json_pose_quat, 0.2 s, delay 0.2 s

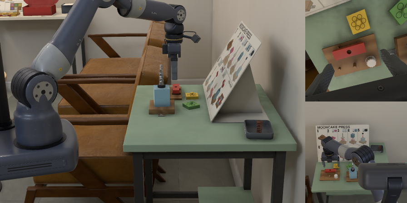R 577 242 91, 0 -1 -100, -29 -96 1, 96. Camera 94 -1392 566, 22 92 -33, 97 -24 -2
{"arm": {"position": [0.577, 0.242, 0.091], "rotation": [0.003, 0.989, -0.146, -0.001], "gripper": 0.096}}

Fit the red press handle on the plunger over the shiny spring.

{"arm": {"position": [0.586, 0.258, 0.059], "rotation": [0.001, 0.989, -0.146, 0.000]}}
